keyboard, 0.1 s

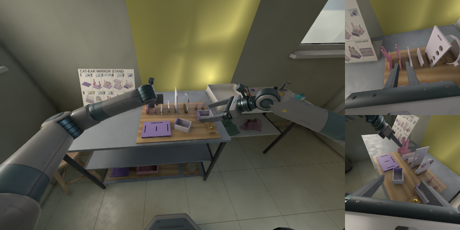R 187 411 472, -67 62 41, 52 0 85, 128. L -120 449 606, -4 71 70, 100 0 6, 24. Base. Head -3 42. Camera 589, 0 67 74, 100 0 0

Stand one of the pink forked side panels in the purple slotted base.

L> a3 f9 w3
